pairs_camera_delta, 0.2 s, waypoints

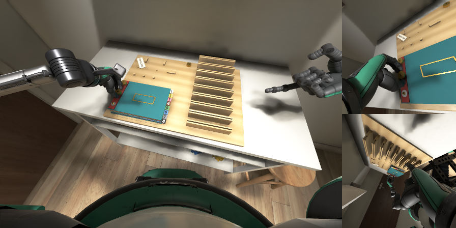R 315 -126 308, -90 -43 -6, -31 52 80, 56, tips 17 21 106, 26 143 97, 6 40 64, -10 38 59, -21 38 54. L -213 -91 486, 1 50 87, 6 87 -50, 28, tips 15 -25 124, 24 -68 125, 7 -68 125, -10 -40 64, -22 -39 57. Base. Head 1 52. Camera 445, 0 -49 -87

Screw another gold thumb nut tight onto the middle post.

R: position x=+0 y=+0 z=+0 rotation rx=-0.1 ry=+0.1 rz=+0.0 grip=-1 index index_x=+0 index_y=-1 index_z=+0 middle middle_x=+0 middle_y=+0 middle_z=+1 ring ring_x=+0 ring_y=+0 ring_z=+0 little little_x=+1 little_y=+0 little_z=+0 | L: position x=+0 y=+0 z=+1 rotation rx=+0.1 ry=-11.3 rz=-18.9 grip=+1 thumb thumb_x=+0 thumb_y=+0 thumb_z=+0 index index_x=+0 index_y=+0 index_z=+0 middle middle_x=+0 middle_y=+0 middle_z=+0 ring ring_x=+0 ring_y=+0 ring_z=+1 little little_x=+0 little_y=+0 little_z=+1 | base forward=+0 left=+0 turn_left=+0.0 | head pan=+0.1 tilt=-0.1
